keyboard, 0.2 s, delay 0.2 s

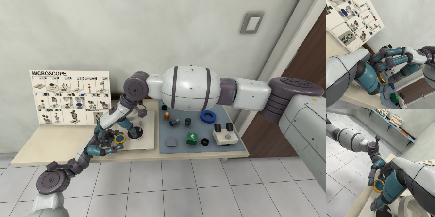R -184 485 347, 3 100 -1, -98 3 -21, 106, tips 21 -5 154, 34 121 155, 9 122 155. L -189 504 346, 98 1 21, 21 0 -98, 26, tips 21 -25 153, 22 -87 155, 9 -56 79. Base. Head -3 43. Camera 1352, 0 68 73, 100 0 0

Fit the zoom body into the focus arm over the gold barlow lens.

R> d22 r17 s7 e2 L> x16
